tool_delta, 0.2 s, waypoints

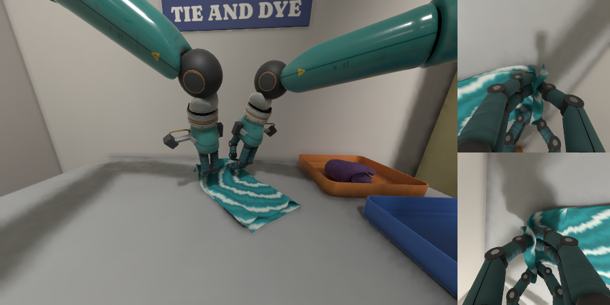R 17 160 420, -30 89 34, 40 45 -80, 0, tips 0 -10 147, 12 6 148, -12 7 148. L -61 161 381, -6 89 45, -41 -44 80, 0, tips 0 11 146, 12 -7 147, -12 -6 147. Base. Head 6 17. Camera 207, 0 29 96, 100 0 0

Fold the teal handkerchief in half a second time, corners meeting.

R501508496499500500500t500521490i500484492m500484492 L498492497501500500499t500482491i500513493m500513494 B507506500
